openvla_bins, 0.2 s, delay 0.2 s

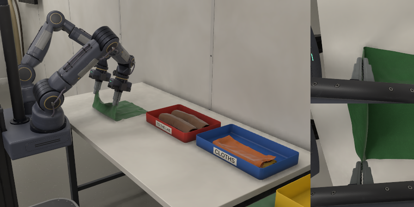R -203 -1 1881, -25 96 14, 79 12 60, 3. L -332 -64 2066, -25 96 15, 80 12 59, 2. Base. Camera 1504, -2 -94 -33

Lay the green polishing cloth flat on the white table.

136 130 134 123 126 135 11 137 131 135 123 126 135 7 128 128 128
